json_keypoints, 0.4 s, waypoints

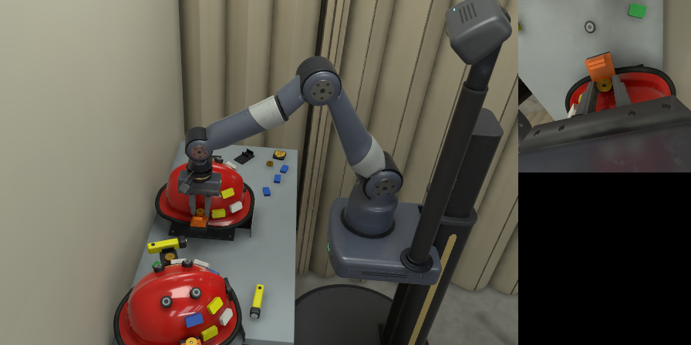R 552 99 152, 0 1 -100, 100 0 0, 28. Base. Camera 362 1166 1125, 2 -79 -61, -100 -7 5
{"arm": {"points": [551.4, 97.0, 272.5, 527.8, 98.6, 152.4, 576.0, 98.5, 152.6]}, "base": [0.0, 0.0, 0.000]}

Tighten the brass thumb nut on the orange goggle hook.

{"arm": {"points": [551.6, 97.6, 272.2, 536.3, 80.8, 152.0, 567.1, 117.8, 152.5]}, "base": [0.2, 0.2, 0.000]}
